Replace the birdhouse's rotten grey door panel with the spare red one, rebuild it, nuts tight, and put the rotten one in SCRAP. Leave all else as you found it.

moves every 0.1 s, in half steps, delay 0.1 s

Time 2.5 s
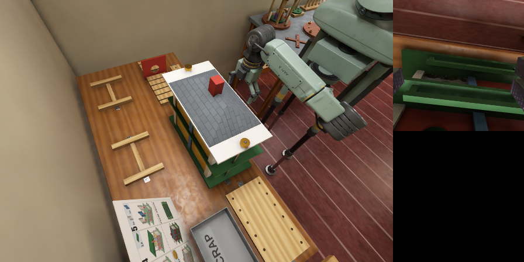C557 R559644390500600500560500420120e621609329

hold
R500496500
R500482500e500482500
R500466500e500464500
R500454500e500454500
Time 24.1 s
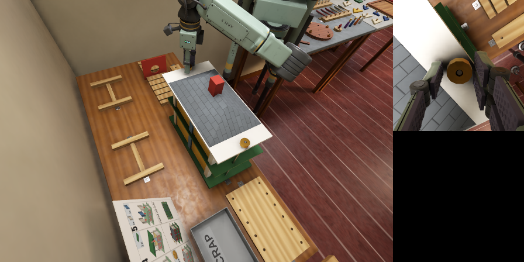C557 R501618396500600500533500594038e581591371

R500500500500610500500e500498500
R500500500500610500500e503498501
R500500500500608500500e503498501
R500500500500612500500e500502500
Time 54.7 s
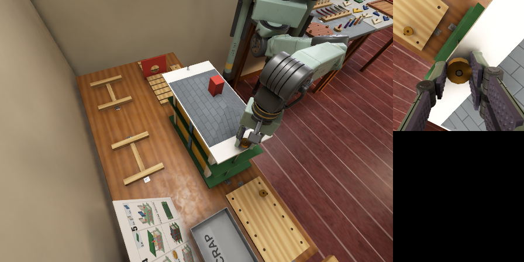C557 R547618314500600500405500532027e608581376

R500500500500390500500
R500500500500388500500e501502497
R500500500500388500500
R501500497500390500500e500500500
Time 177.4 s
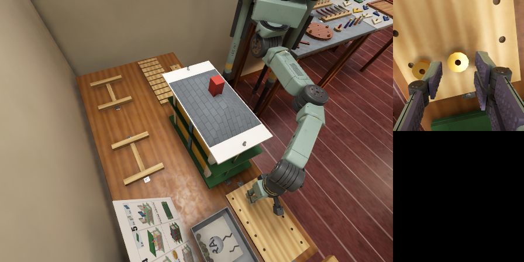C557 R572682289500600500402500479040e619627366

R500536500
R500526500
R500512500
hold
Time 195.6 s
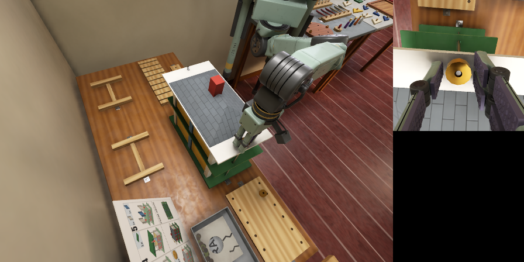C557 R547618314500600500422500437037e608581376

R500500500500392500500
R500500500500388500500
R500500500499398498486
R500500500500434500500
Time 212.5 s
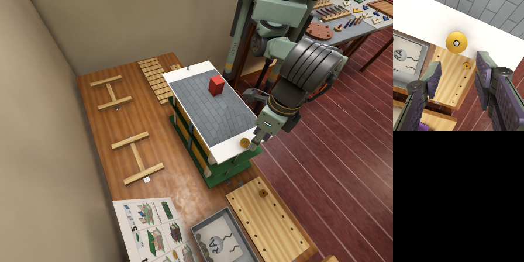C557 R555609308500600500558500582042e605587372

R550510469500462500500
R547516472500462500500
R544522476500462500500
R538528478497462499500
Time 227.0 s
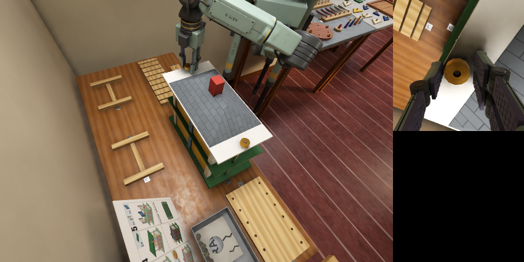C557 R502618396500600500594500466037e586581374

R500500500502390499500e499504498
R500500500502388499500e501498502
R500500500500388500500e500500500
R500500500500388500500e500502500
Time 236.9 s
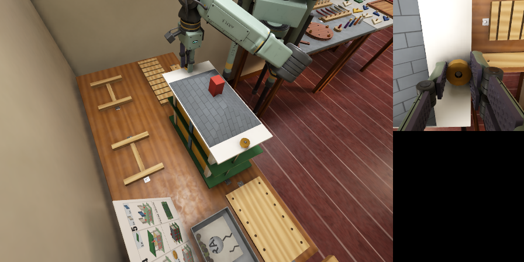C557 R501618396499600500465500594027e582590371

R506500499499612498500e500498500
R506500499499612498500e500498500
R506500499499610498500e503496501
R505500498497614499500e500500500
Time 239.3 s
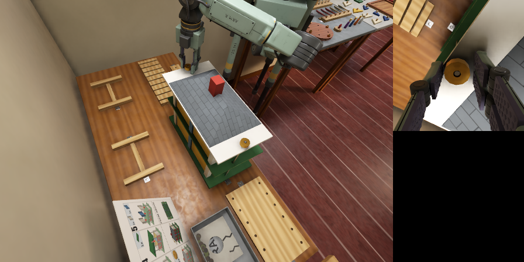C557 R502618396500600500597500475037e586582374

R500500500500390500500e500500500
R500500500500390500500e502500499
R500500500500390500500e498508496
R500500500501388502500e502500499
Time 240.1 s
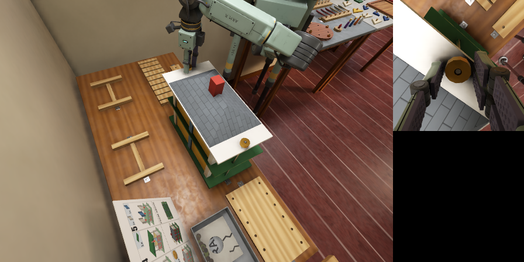C557 R502618396500600500525500597037e586582374

R500500500500388500500e500502500
R500500500500390500500e503498501
R500500500500390500500e502498499
R500500500500388500500e502500499
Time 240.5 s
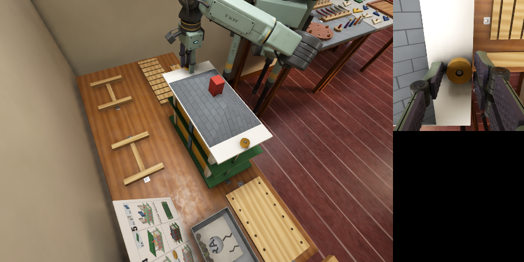C557 R502618396500600500445500584037e586582374

R500500500500390500500e502502499
R500500500500388500500e499504498
R500500500500388500500e503494503
R500500500500390500500e503498501
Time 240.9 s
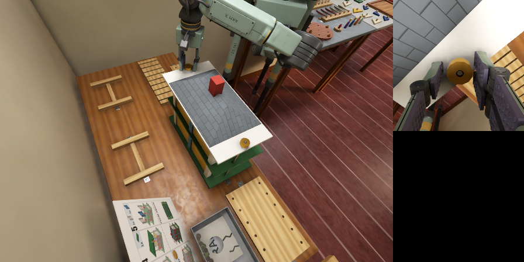C557 R502618396500600500400500505037e586581374

R500500500500388500500e505490506
R500500500500396500486e503496501
R500500500500434500500e499502498
R500500500500472500500
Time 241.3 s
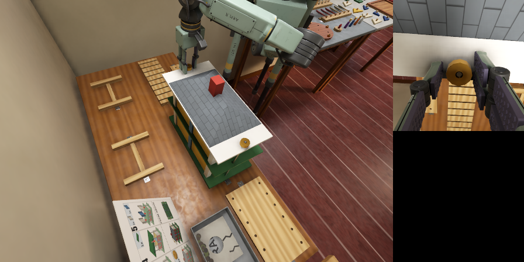C557 R502618396500600500421500439036e587581375

hold
hold
R500500500500546500500
R501500502500592500494e481544478
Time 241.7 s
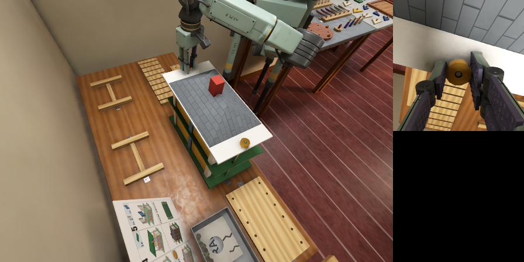C557 R502618396500600500429500429028e587581375

R501500502500608500500
R503500501500610500500
R503500501500612500500e492520493
R503500501500612500500e500500500
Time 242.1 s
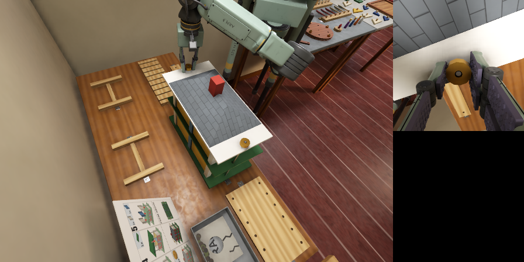C557 R501619396499600500400499507027e582590370

R503500501500612500500e500500500
R503500501500612500500e503496501
R503500501499612498500e500500500
R504500500499610498500e500500500
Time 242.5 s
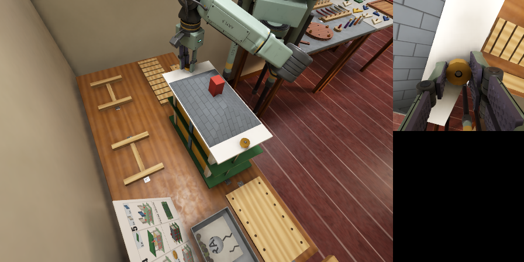C557 R501619396499600500438499579027e582590370

R504500500500614500500e503498501
R504500500500612500500e500500500
R504500498499612498500e503496501
R504500498497610499500
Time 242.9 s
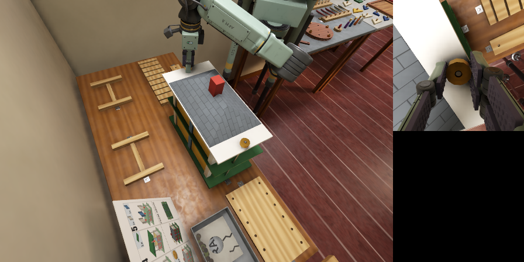C557 R501619396499600501507499600027e582590370

R504500498497610499500e500502500
R504500498499612498500e503498501
R504500498500612500500e503498501
R504500498498610501500e503496501
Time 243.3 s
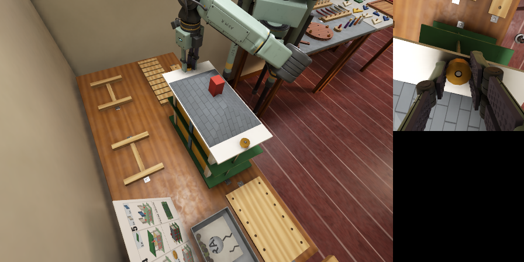C557 R501619396500600501585500553027e582591370

R504500498498610501500e500500500
R504500498498612501500e503496501
R504500498498610501500e503498501
R504500498498614501500e503498501
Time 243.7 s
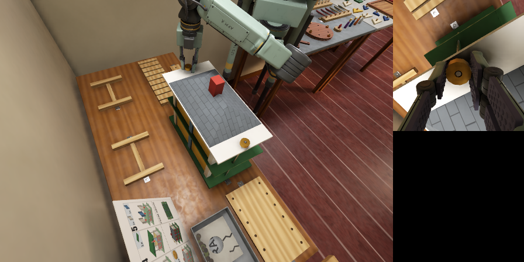C557 R502619396500600500596501473027e582591370

R502500499500612500500e503496501
R502500499499612498500e499502498
R502500499500610500500e497504499
R502500499500602500510e499506498
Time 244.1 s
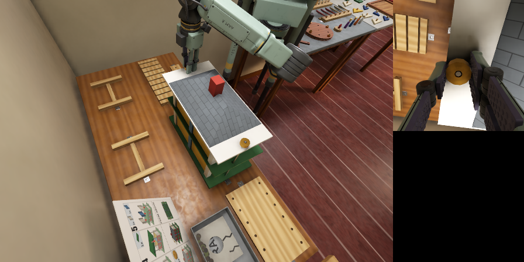C557 R502619396500600500553501415027e582591370

R502500499500568500500
R502500499500520500500
R500500500500460500500
R500500500500412500500
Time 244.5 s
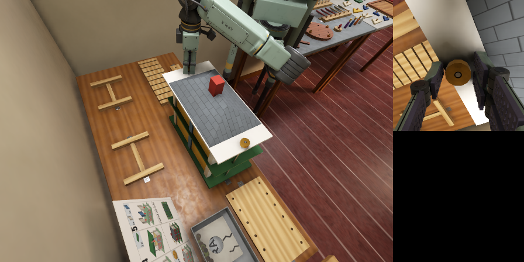C557 R502619396500600501507501400037e581592370

R500500500500394500500e522450521
R500500500500390500500
R500500500500390500500e512474512
R500500500500388500500e505490506
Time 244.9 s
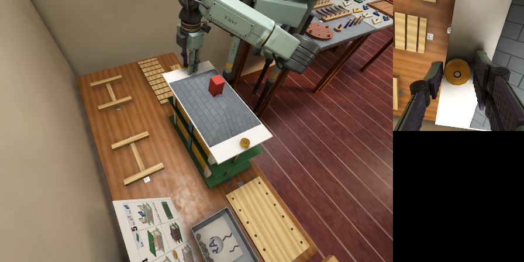C557 R502619396500600500571500430037e586583374

R499500498500388500500e501498502
R500498500500388500500e498508496
R500500500500388500500e499502498
R500502500500390500500e503498501
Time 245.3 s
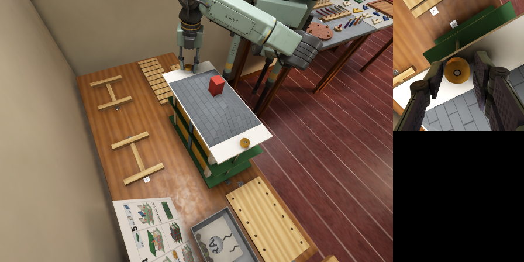C557 R502619396500600500600500507037e586582374

R500500500500388500500e502500499
R500500500501390502500e502502499
R500500500501388502500e502502499
R500500500500388500500e499502498
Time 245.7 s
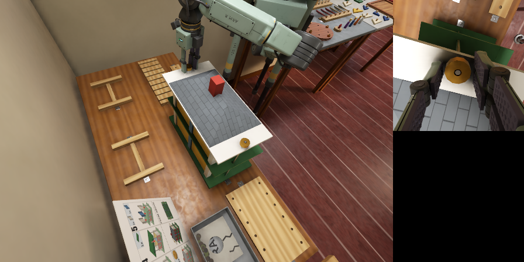C557 R502619396499600500553500585037e586582374

R500500500502390499500e497500499
R500500500500392500500e499502498
R500500500500388500500e499504498
R500500500500390500500e502494504
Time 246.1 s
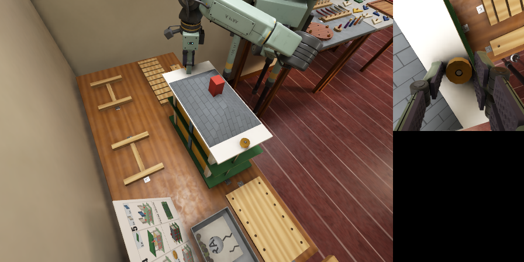C557 R502619396500600500483500599037e586582374

R500500500500392500500e501498502
R500498500500390500500e498506496
R500500500500388500500e500500500
R500500500500390500500e500500500
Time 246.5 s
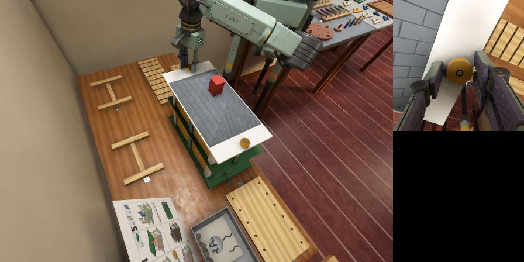C557 R502619396500600500415500553037e586582374

R500500500500390500500e503496503
R500500500502390499500e503496503
R500500500502388499500e503498501
R500500500500398500481e503496501
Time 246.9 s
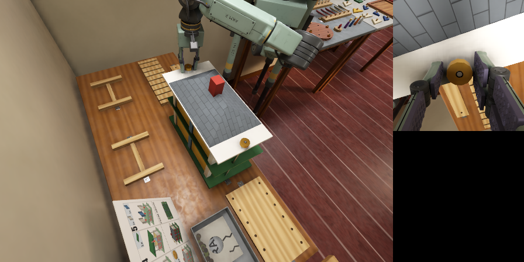C557 R502619396500600500407500463037e586581374

R500500500500434500500
R500500500500476500500
R500500500500494500500
hold
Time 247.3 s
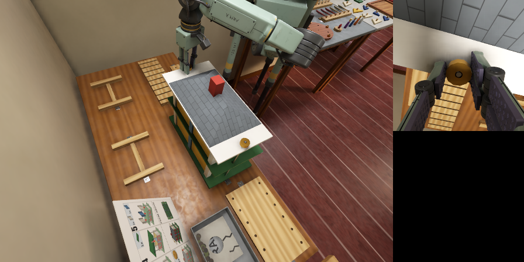C557 R502619396500600500429500430029e587580375

hold
hold
hold
R502500499500544500500
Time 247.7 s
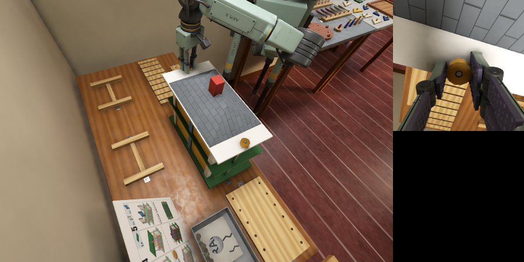C557 R502619396500600500429500429028e587580375

R502500499500586500500e484542479
R502500499498602501500
R502500499498602501500
R502500499500602500500e489526490
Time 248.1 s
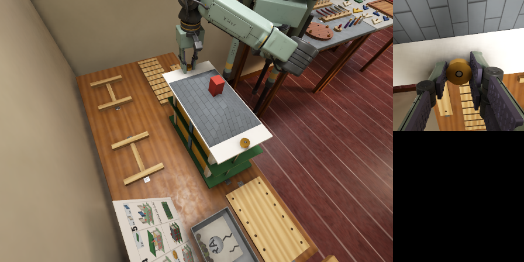C557 R502619396500600500402500482027e583589371

R502500499500602500500e493516494
R502500499500602500500e499506498
R502500499500602500500e499504498
R502500499500602500500e507494501
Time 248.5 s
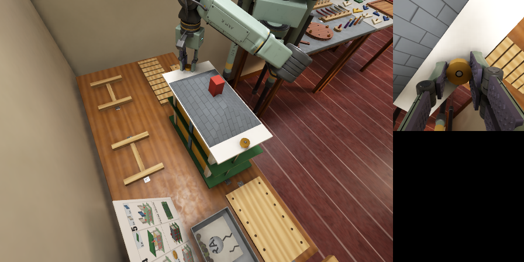C557 R502619396500600500412500547027e582590370

R502500499500604500500
R503500501500602500500e500500500
R503500501500602500500e503496501
R503500501500602500500e503496501
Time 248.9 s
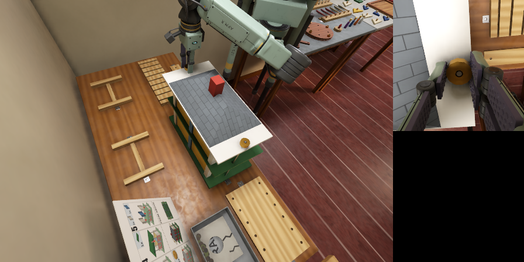C557 R502619396499600500470500595027e582591370

R503500501499604498500e497504499
R503500501499602498500e498500501
R503500501499604498500e503494503
R503500501500604500500e502500499
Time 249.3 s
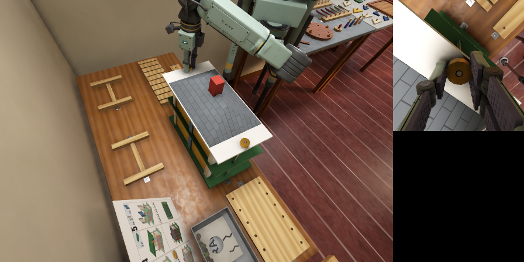C557 R501619396499600500544500590027e582591370

R504500500500598500500e499504498
R504500500499576498500e503494503
R504500500499550498500
R504500500500530500500
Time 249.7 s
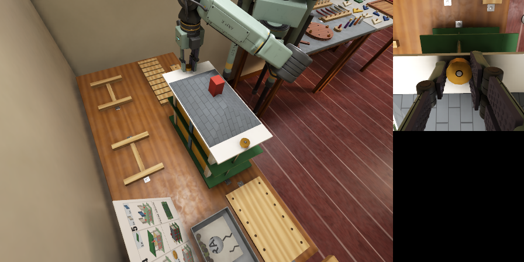C557 R501619396499600500592500538027e582590371

R504500500500518500500
R504500500499514498500
R504500500499514498500
R504500500500512500500
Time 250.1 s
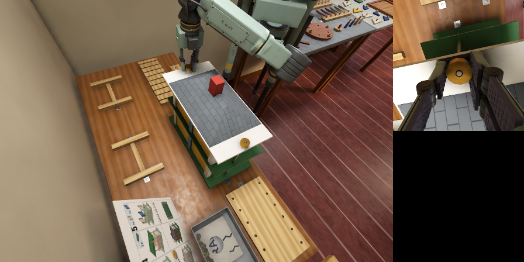C557 R501619396499600500597501526027e582591370

R504500500500512500500
R504500500499514498500e503496501
R504500500499514498500
R504500500499512498500e505492502
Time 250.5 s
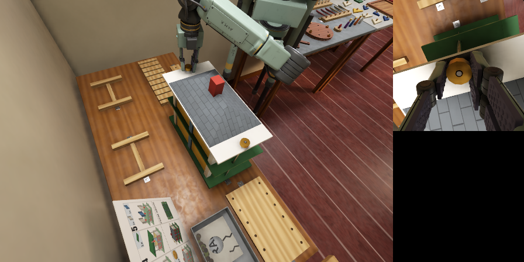C557 R501619396499600500599501516027e582592370

R504500500500512500500e508488503
R504500500500514500500
R504500500499514498500e503492503
R504500500499512498500
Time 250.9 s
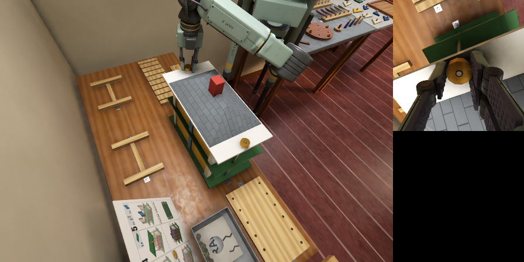C557 R501619396499600500600501507027e583590371

R504500500500512500500
R504500500500514500500
R504500500499514498500
R504500500499514498500
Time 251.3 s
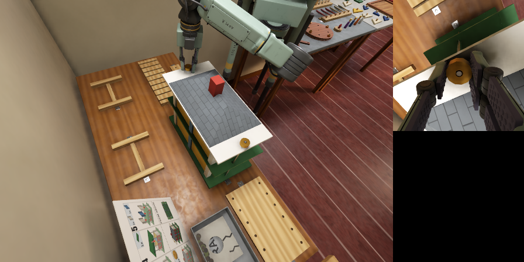C557 R501619396499600500600501498027e582590370

R504500500500514500500
R504500500500524500500
R504500500499532498500e503498501
R504500500499526498500e507488506
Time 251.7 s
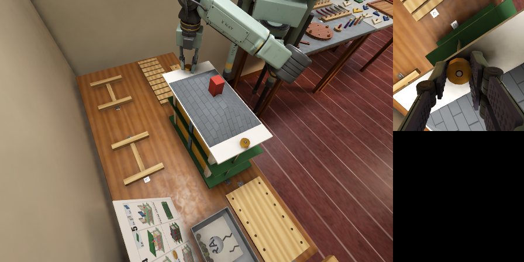C557 R501619396499600500599501487027e582591370

R504500498500518500500
R504500498500514500500e505492502
R504500498499514498500
R504500498499512498500
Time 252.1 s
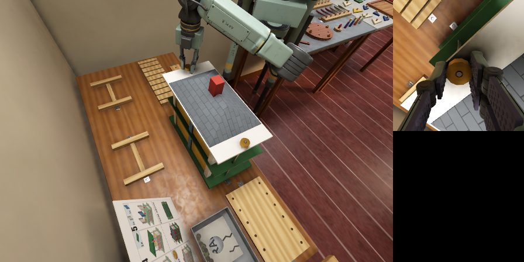C557 R501619396499600500596501472027e583590371

R504500498500514500500
R504500498500524500500
R503500497499532498500
R503500497499536498500e501498502
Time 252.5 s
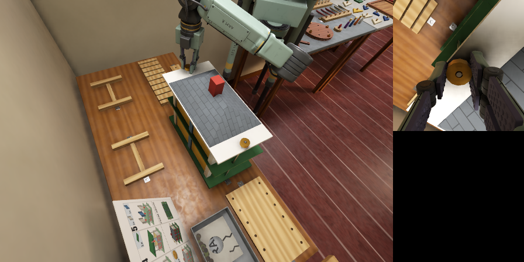C557 R501619396499600500592501461027e582591370

R503500497500536500500e507486506
R502500495498536501500
R500500496498536501500
R500500496500528500500
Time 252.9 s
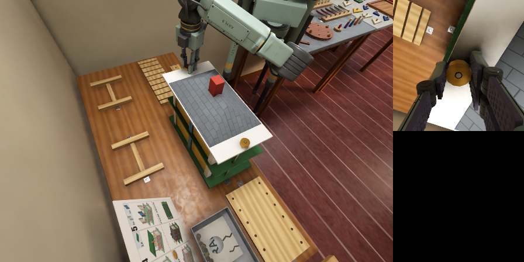C557 R502619397500600500576500435027e582591370

R500500496500518500500
R500500500500494500500
hold
hold
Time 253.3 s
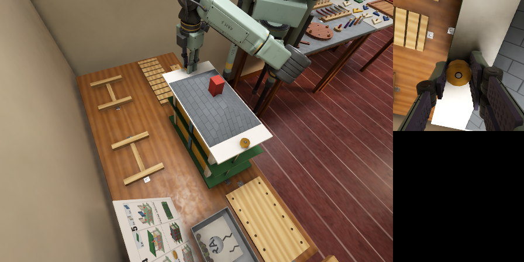C557 R502619397500600501571500430027e582591370

hold
hold
R500500500500498500523
hold
hold
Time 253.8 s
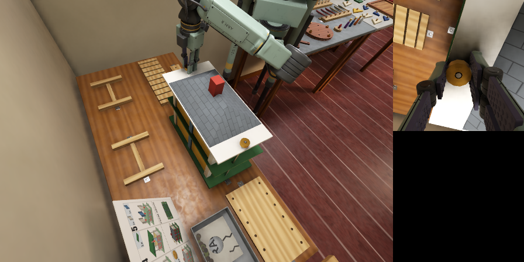C557 R502619397500600501573500431028e582591370

hold
hold
hold
R500496500500500500510
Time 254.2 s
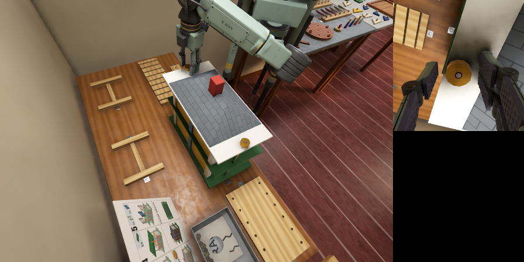C557 R502619397500600501573500432050e582591370

R500488500
R500474500
R503456501
R511450504
